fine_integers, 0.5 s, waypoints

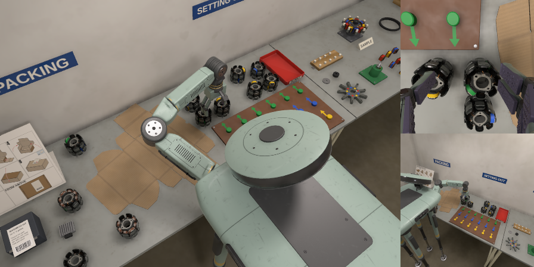R 640 -199 122, 0 -1 -100, 1 100 -1, 93. Base. Camera -101 362 1225, 48 -31 -82, -55 -84 0
63964,-19902,12240,-183,-31389,80,9291,0,0,0

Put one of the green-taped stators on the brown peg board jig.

68309,-16716,8309,-317,-31460,40,9293,-18,0,0
